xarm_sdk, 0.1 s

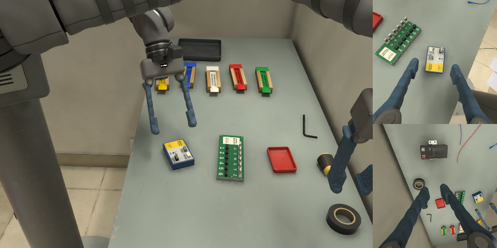R 470 -562 215, 1 20 -98, -90 42 8, 26. L 353 -163 71, -6 -61 -79, -99 11 -1, 76. Camera 103 -793 601, 32 72 -61, 91 -41 0
right.set_servo_cartesian([470.1, -561.8, 215.3, 175.2, 10.8, -115.8])
right.set_gripper_position(179)
left.set_servo_cartesian([352.7, -162.8, 70.6, -179.5, -37.7, -96.4])
left.set_gripper_position(519)

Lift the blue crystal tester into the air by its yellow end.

right.set_servo_cartesian([470.3, -561.9, 216.4, 175.4, 10.9, -114.9])
left.set_servo_cartesian([351.9, -163.6, 68.7, -179.7, -37.9, -94.9])
